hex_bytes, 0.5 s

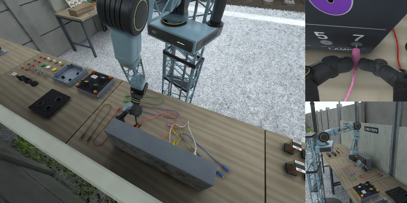R -183 792 419, -32 75 -58, -89 -4 45, 6, tips 0 -16 158, 30 95 176, 0 13 161, -30 95 176. Camera 855, -2 78 62, 100 3 0

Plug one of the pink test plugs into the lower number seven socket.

8457FB832800800800FFF8007C18288007FC80180084C83F8007EB803
